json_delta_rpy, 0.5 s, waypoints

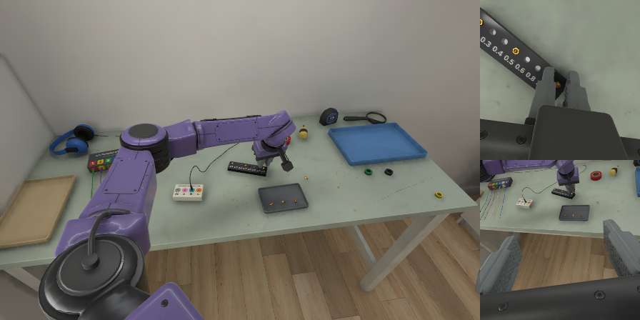R 388 -69 371, 28 86 -43, 94 -33 -5, 94. L 595 426 39, 16 30 -94, 89 -46 0, 15. Camera 109 58 619, 52 51 -69, 70 -71 0

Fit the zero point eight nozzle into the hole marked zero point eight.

{"right": {"position": {"x": -0.1, "y": -0.1, "z": 0.1}}, "left": {"position": {"x": 0.8, "y": 0.3, "z": -9.0}}}
